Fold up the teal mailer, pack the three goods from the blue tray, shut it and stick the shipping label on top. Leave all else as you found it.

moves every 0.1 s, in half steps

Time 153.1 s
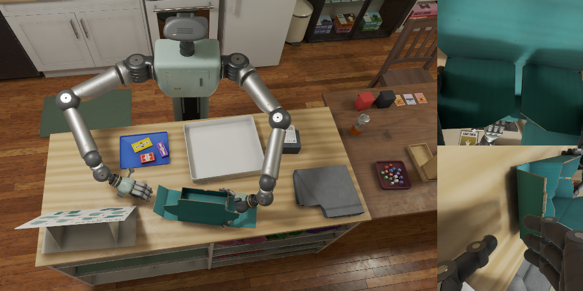C560 R427879395577560478560420494032t500475645i523524647m500524647r477524647e345803477 L523884386424565501498500400126t500589636i523424645m500419641r477418641e581803461

R488494504
hold
Rm500501500
R501498502
hold
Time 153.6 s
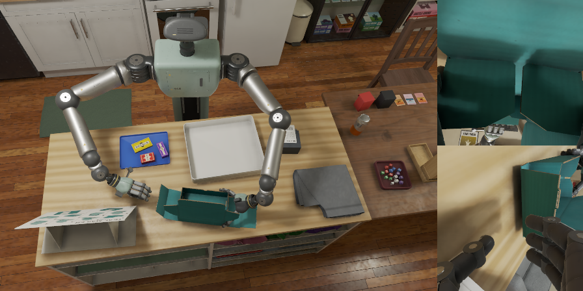C560 R427879395577560478560420494037t500472645i523526647m500526647r477526647e344803478 L522884385424565501498500400126t500589636i523424645m500419641r477418641e581803461

R514506500
R540518494
R559524490500498500500e533510457
R566522490
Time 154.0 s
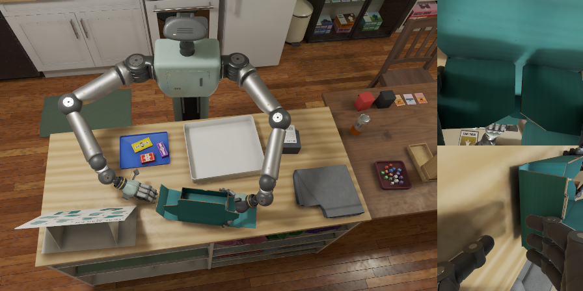C560 R436883393578560479560420494037t500472645i523526647m500526647r477526647e347804473 L522884385424565501498500400126t500589636i523424645m500419641r477418641e581803461

R567512491499500496500
R565502495500500493500
R567488497499500491500
R564478496499500491500
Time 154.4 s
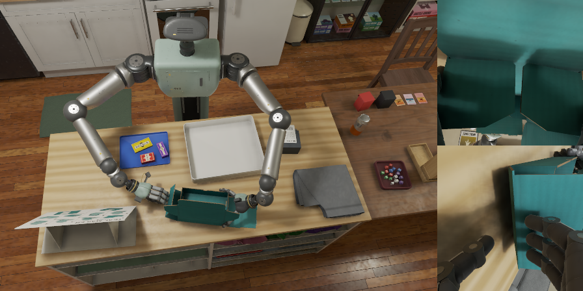C560 R450883391581555479555417495037t500472645i523526646m500526647r477526647e353807467 L523884385424565501498500400126t500589636i523424645m500419641r477418641e581803461

R559472497499500491500
R555472498498500494500i500501500e522496479
R550476499
R548482498i500502501
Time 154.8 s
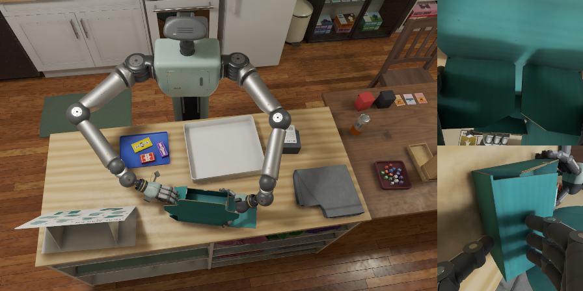C560 R462877390583552479552415495037t500472645i523526646m500526647r477526647e358807463 L523884385424565501498500400126t500589636i523424645m500419641r477418641e581803461

R542490500500500503500t500501500i500500501m500499500
R534494500500500507500i500499500
R524496500500500507500
L497498502497500500500
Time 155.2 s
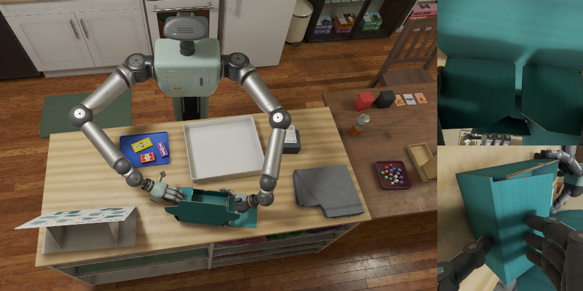C560 R468876389580556479556417495037t500471645i523527647m500526647r477526647e362806459 L523885385424565501499500400126t500589636i523424645m500419641r477418641e581803461

Rt500502500
R504500502500500500500i500498500
hold
Rt500503500
R508500501
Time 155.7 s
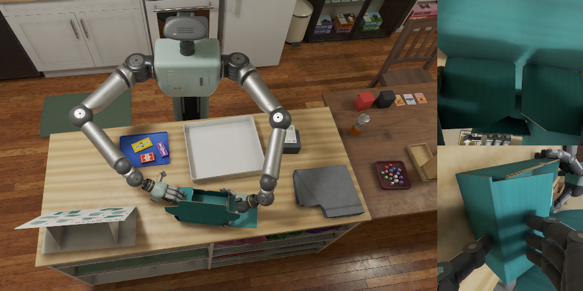C560 R468876389580556479556418495037t500471645i523527647m500526647r477526647e362806459 L523884385424565501499500400126t500589636i523424645m500419641r477418641e581803461

R516498498i500497499
R519498496t500503500
hold
Rt500503500
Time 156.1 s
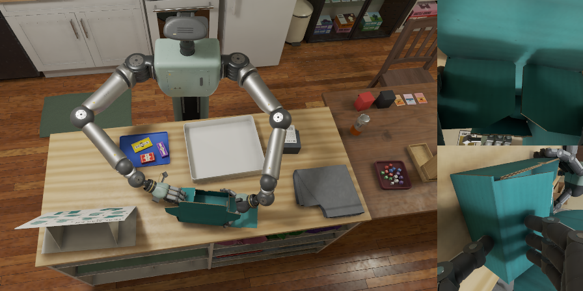C560 R470876389580557479557418495036t500472645i523525646m500526647r477526647e363806458 L524885385424565501499500400126t500589636i523424645m500419641r477418641e581803461

Rt500503500i500499500
hold
R509500499500498500500m500499500r500498499
R514500495500496507500t500505499i500498500m500497499r500496499
R518502494500496517500
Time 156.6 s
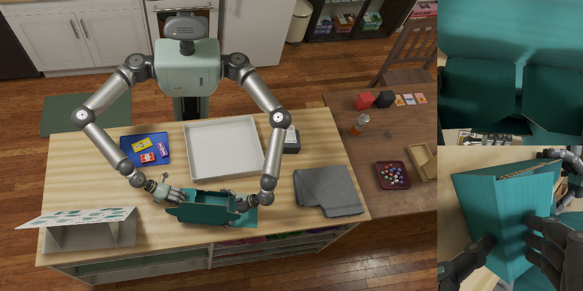C560 R471877388577560480561421495033t500473644i523525647m500524646r477524646e365805456 L524884385424566500500500400126t500590635i523425645m500419641r477418641e581803461

R518504497501498526500i500497499
R514506500502500530500
R514508502502500533500
R512510504502500533500e557460469
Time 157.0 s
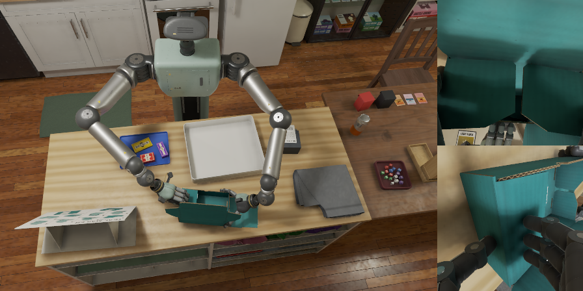C560 R472877388562577481577437494030t500475644i523524645m500523646r477522646e373797451 L524885385424566500500501400126t500590635i523425645m500419641r477418641e581803462

R513510505502500533500e562462470
R512516506502500533500i500498501e566468473
R511522509501500536500e576468473
R513518511501500536500
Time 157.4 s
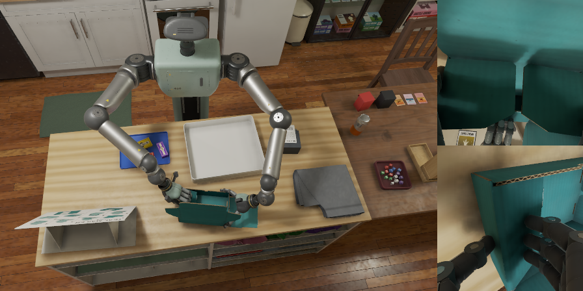C560 R473879388541589482590457493032t500474644i523526646m500523646r477522646e386788446 L524885385424565500500501400126t500590635i523425645m500419641r477418641e581803462

R511514512501500536500
R508514511500500527500
R506510508500500514500
hold
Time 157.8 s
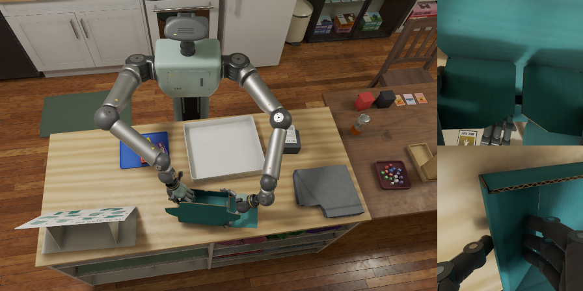C560 R474880389527595483596472493033t500473644i523525646m500523646r477522646e398784443 L524885385424565501500501400126t500590635i523425645m500419641r477418641e581803461

R502504506500500500500
hold
R501504504
R502508506501500504500
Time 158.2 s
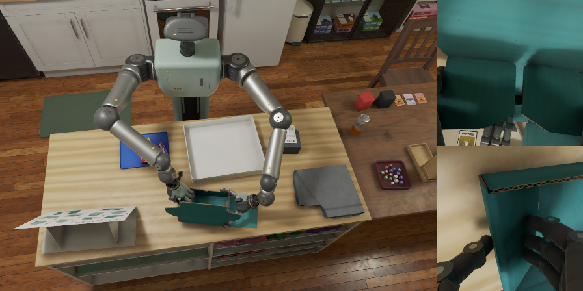C560 R474880389526595482596472493033t500473644i523525646m500523646r477522646e398784443 L524885385424565501499501400126t500590635i523425645m500419641r477418641e581803461

R503512508500500517500
R506516508500500527500
R507516510501500529500
R502518513500500527500t500506499i500497500
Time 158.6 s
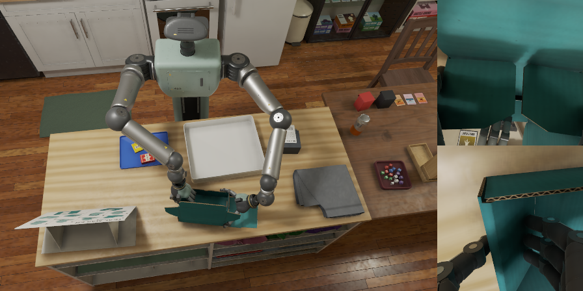C560 R475883390508598482599490493033t500472645i523525646m500523646r477522646e410782442 L524885385424565501499501400126t500590635i523425645m500419641r477418641e581803461

R497518517499500523500t500508498i500496499
R493514515498500514500t500509498i500495499m500499500r500498499
R491508511498500501500t500509498i500495499m500498500r500497499
R489504508500500493500t500509498i500494499m500496500
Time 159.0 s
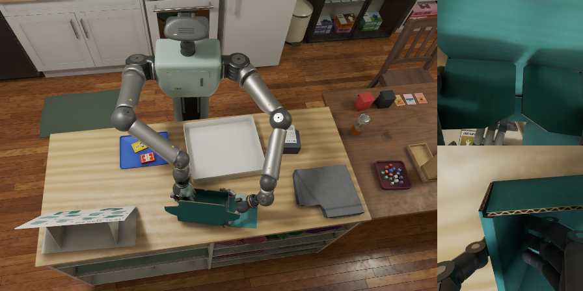C560 R474885392502598481600497492029t500476644i523524646m500522646r477521645e415782441 L523885386424565502498500400126t500590635i523425645m500419641r477418641e581803461

R489504508499500488500t500509498i500493499r500497500
R490504507499500488500t500509498i500492498m500495499r500497500
R490502507499500488500t500509498i500491498m500494499r500496500
R492500506499500488500t500509497i500491497m500493498r500495499e472500502
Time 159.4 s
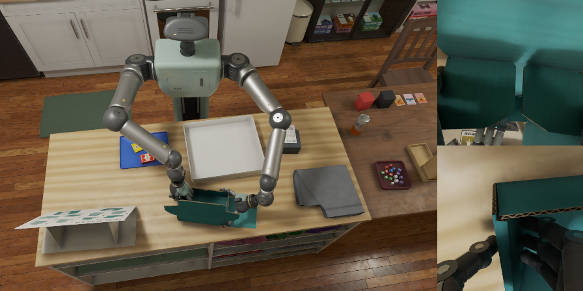C560 R472885393510597480599488492020t500481643i523520645m500519646r477518645e407783442 L523884386424565502498500400126t500590635i523425645m500419641r477418641e581803461

R493498505499500488500t500509498i500491498m500493499r500494499e477502502
R497496502500498490500t500509498i500492498m500494499r500494499
R497496502499498488500t500510497i500492498m500494499r500495499
R497494502499500488500t500512496i500492498m500494498r500495498
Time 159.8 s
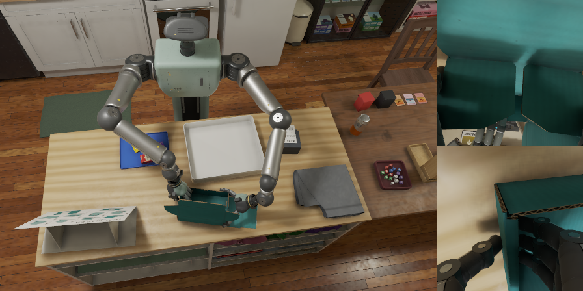C560 R471885393518596480598481493013t500484643i523514644m500514645r477514645e401783442 L523884386424565502498500400126t500590635i523425645m500419641r477418641e581803461

R498494501499500488500t500513495m500494498r500494498
R501494502499500491500t500513495i500493498m500494498r500494498
Rt500513495i500493498r500493498
Rm500494498
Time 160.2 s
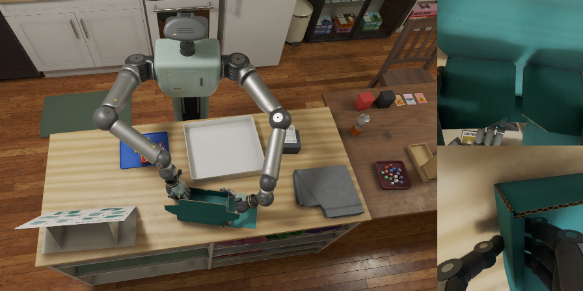C560 R471885393522595479597476493009t500486643i523512645m500512645r477512645e397784443 L523884386424565502498500400126t500590635i523425645m500419641r477418641e581803461

Rt500514494i500492497m500493498r500492498
Rt500516494
R501498502500500507500t500517493i500491497m500493498r500492497
R504504502501500522500t500518492i500491496m500492497r500491496
R506508501502500530500t500519492i500489496m500491497r500490496
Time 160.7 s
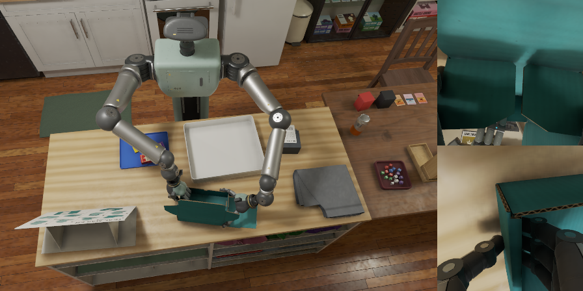C560 R471885393515597480598483493008t500486643i523512645m500512645r477511645e402783442 L523884386424565502498500400126t500590635i523425645m500419641r477418641e581803461

R507512503503500535500t500519491r500490496
R504516502503500535500t500521490i500489496m500491497
R504522502504500534500
R502522503503500525500t500523487i500490497m500491496
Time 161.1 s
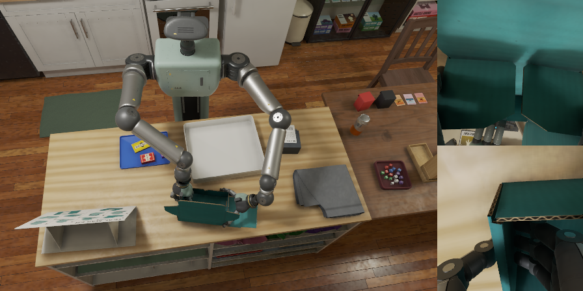C560 R472886393491598482599508492007t500485644i523511644m500510644r477509644e422782441 L523884386424565502498500400126t500590635i523425645m500419641r477418641e580803461

R501520504502500513500
hold
hold
R500528503502498513500
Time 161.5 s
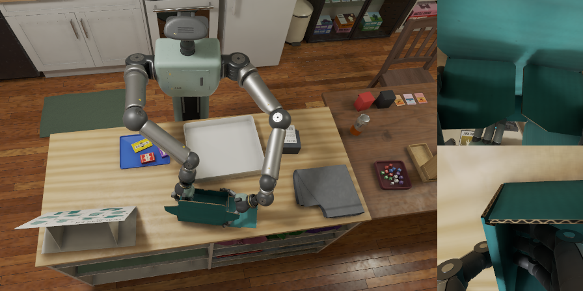C560 R472886393485597482599513492006t500485643i523510644m500509644r477508643e427783442 L523885386424565502498501400126t500590635i523425645m500419641r477418641e580803461

R502534503502498523500
R505526504502500516500
hold
hold
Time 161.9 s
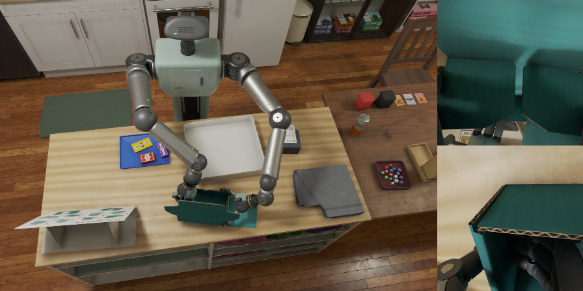C560 R472888393475595482597524492004t500486642i523509644m500508643r477507643e436785443 L523885386424565502498501400126t500590635i523425645m500419641r477418641e580803461

R499518506500498490500t500522490i500493498m500494499r500495499 L494500499t500490506i500512505m500503502r500504502
R498514504499498478500e444494491 Lt500497502i500504502m500501501r500501501
R496510505500498473500t500521491i500494498m500495499r500496499 L493500500t500500499i500500501m500500499r500499500
R496506505500498473500 L492502499t500501499i500500501
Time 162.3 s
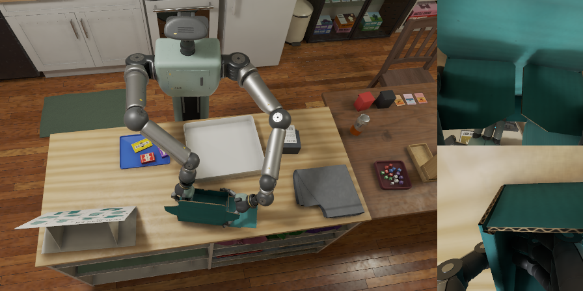C560 R471888393487597482599511492004t500486643i523509644m500508644r477507643e425783442 L523885386424565502498500400126t500591635i523422645m500417640r477416640e580803461

R498504504499500474500 L492502499i500501500m500500499r500500499
R498502504499500474500t500518492r500494498 L491502501t500501499i500501500m500499499
R501502504 L492502503t500503497i500499499m500497498r500499498
R502502503501500494500 L495500503t500503498m500496498r500497498
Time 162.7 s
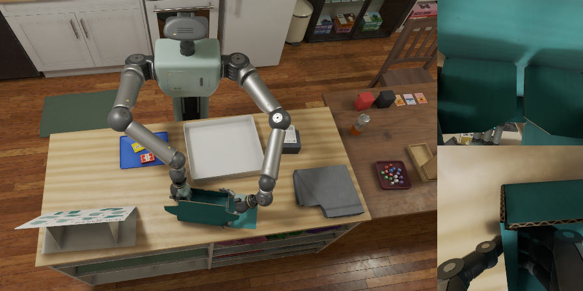C560 R471888393503598481600496492004t500488642i523510645m500510645r477509644e412783441 L522885385425566501499500400126t500593632i523420644m500416638r477415639e580803461

Ri500492497m500492497r500492497 L508490504t500507494i500494495m500491495r500492495
L521478502t500510491i500488491m500487494r500488494
L531466502i500482488m500486493r500488494
Rt500515493i500491496m500491496 L534454503t500504497i500483489m500491495r500490495
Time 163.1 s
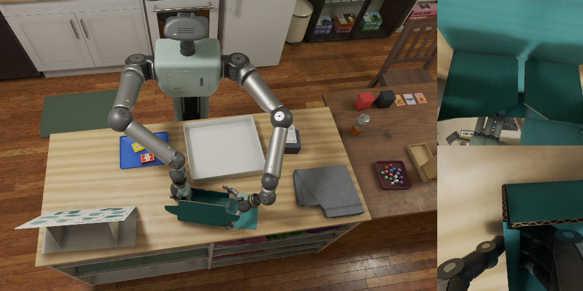C560 R472888393504598481600495492004t500488642i523511645m500510645r477509644e411783441 L526881385424565500499499400126t500602625i523409636m500401632r477403632e583800462

L541440503i500488492m500496497r500495496
L543434502
L526458501r500500499
L508486501i500499499r500499498
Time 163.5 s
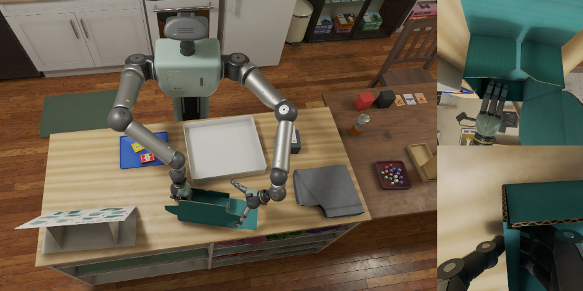C560 R472888393504598481600495492004t500488642i523511645m500510645r477509644e412783441 L534870385424566500499499400126t500603625i523398629m500398629r477400632e586794465

hold
hold
L497498502
hold
Lt500498501i500500501m500501501r500497496
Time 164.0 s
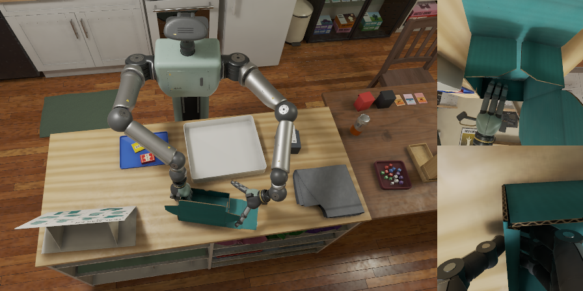C560 R472888393504598481600495492004t500488642i523511645m500510645r477509644e412783441 L534870385424566501499499400126t500603625i523399629m500398629r477402633e585793465

Lt500492507i500507506m500508506r500500499
Lt500483514i500518513m500518513r500513508
Lt500477517i500524515m500524515r500517510
Lt500479515i500521512m500521512r500514508
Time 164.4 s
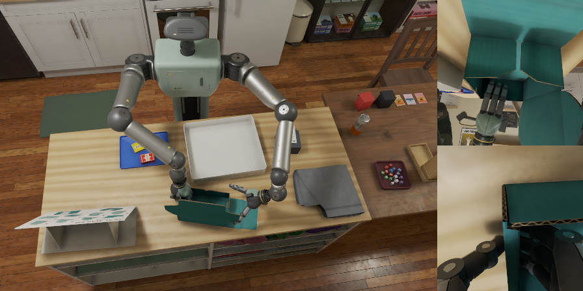C560 R472888393504598481600495492004t500488642i523511645m500510645r477509644e412783441 L534870385425566500499499400126t500588638i523417642m500417642r477419645e586793465

hold
Lt500489506r500500499
Lt500492504i500502501
Lt500494502r500496497
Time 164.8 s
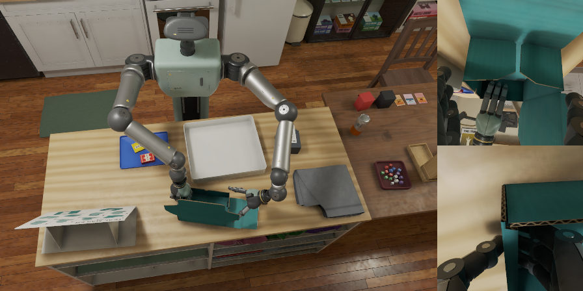C560 R472888393504598481600495492004t500488642i523511645m500510645r477509644e411783441 L534870385424566501499499400126t500575645i523426647m500426647r477427649e586793465

hold
Rt500514494i500490496r500491496 L497496502502500499500i500501500m500501500r500500498
L490478507517486500500t500497499i500505500m500505500r500504498
L481456511534470500500t500495499i500508500m500508500r500508498
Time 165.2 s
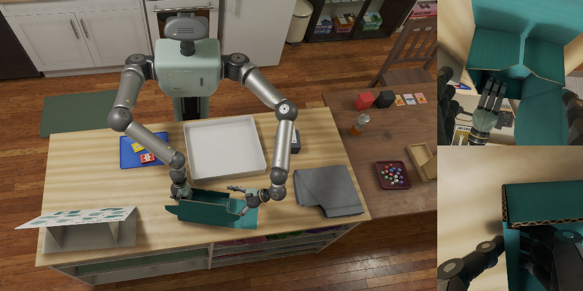C560 R472888393504598481600495492004t500488643i523510645m500510645r477509644e412783441 L533867386424565501506508401124t500571646i523429647m500429647r477431648e586793465

L473446514544462500500t500492499i500510500m500510500r500508498
L466448512547460501500t500491500i500510500m500510500r500508499
L456458507547460501500t500492499i500510499m500510499r500509499
L444470501549458500500t500493500i500510500m500510500r500510500
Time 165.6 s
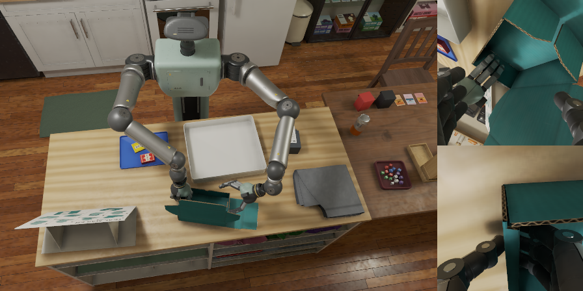C560 R472888393504598481600495492004t500488643i523510645m500510645r477509644e412783441 L525856387424565501535542416101t500561645i523443647m500443647r477442647e587791466

L425486494549460500500t500494500i500510500m500510500r500510500
L410502488546460499500t500494500i500511500m500511500r500511500
L401510482546460499500t500493500i500511500m500512500r500511500
L397510480547460501500t500492500i500511500m500512500r500511500
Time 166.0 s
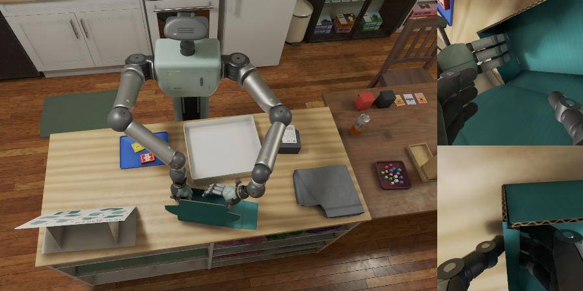C560 R472888393504598481600495492004t500488643i523510645m500510645r477509644e412783441 L506857384424565501556567450081t500554646i523455647m500456647r477455647e579796460

L397512480544462500500t500491499i500511500m500511500r500511500
L397516482542462500500t500491499i500511500m500511500r500512500
L410522488532472500500t500490500i500511500m500511500r500512500
L423530491520482501500t500490500i500512500m500512500r500512500
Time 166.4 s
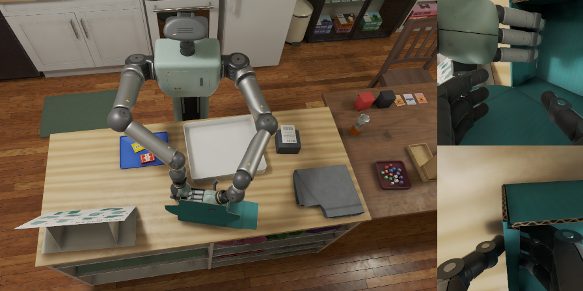C560 R472888393504598481600495492004t500488643i523510645m500510645r477509644e412783441 L485861380423564502563576485058t500544645i523468647m500469647r477469647e565802453

L430536495t500490500i500512500m500512500r500512500
L437538498t500489500i500512500m500512500r500512500
L461524501t500489500i500506500m500505500r500505500
L486508500t500488500i500506500m500505500r500505500
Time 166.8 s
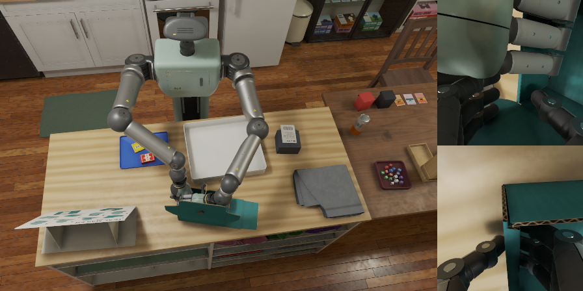C560 R472888393504598481600495492004t500488643i523510645m500510645r477509644e412783441 L474868379423564501563576487035t500533645i523480647m500480647r477480647e556807451

L500498503500498500500t500488500m500504500r500504500
Lt500487500
L500498503500500500500t500496499i500504499m500503499r500503499
L500500503t500491497i500506498m500506498r500507498
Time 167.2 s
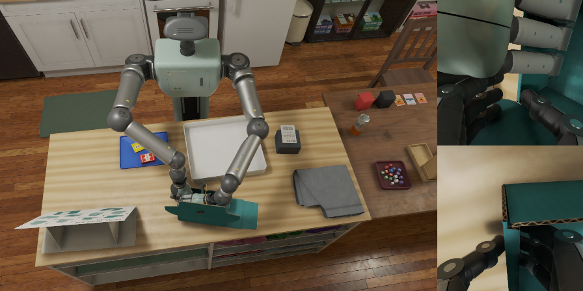C560 R472888393504598481600495492004t500488643i523510645m500510645r477509644e412783441 L474868379423564501563576488020t500522645i523484647m500484646r477484646e556808451

Rt500513495i500490495m500490496 L500500503t500486494i500509497m500508497r500509497
L503514505t500488496i500506498e497502500
L507532510t500493498i500503499m500503499r500503499
L506538508t500505504i500494502m500494502r500494502
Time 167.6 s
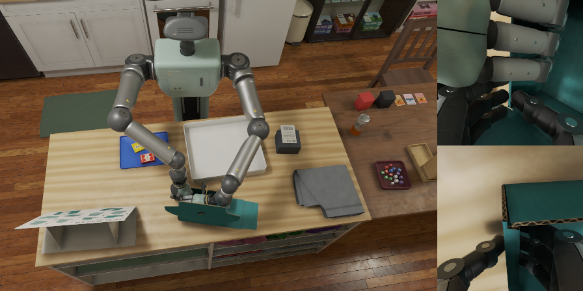C560 R472888393504598481600495492004t500488643i523510645m500510645r477509644e412783441 L475873380423564501563576488002t500510641i523491644m500491644r477491644e557809451

L503530505t500507504i500493502
L500516503m500494502r500494502
L498510504i500498501
hold
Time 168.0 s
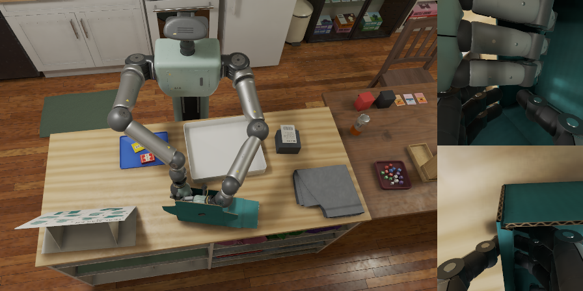C560 R471888393504598481600495492004t500487643i523510645m500509645r477508644e412783441 L476875379423564501563577488016t500517645i523481647m500483647r477484647e556811451

Li500502500
Li500503500
L493504505
L491502504i500504500
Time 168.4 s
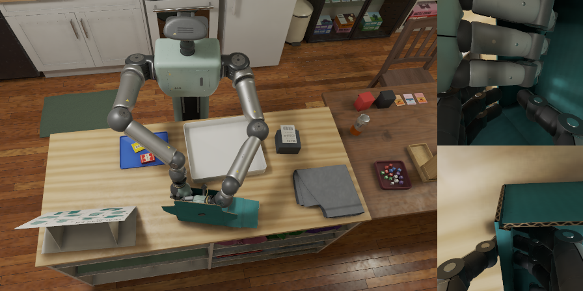C560 R471888393504598481600495492004t500487643i523510645m500509644r477508644e412783441 L475875380423563501563577488017t500517645i523481647m500483647r477484647e556811451

R498506501500500503500 L493512505m500502500
R500508500499500506500 L501526504i500505499m500501500
R501510502 L508536504
R503510500501498504500 L510538503i500512497
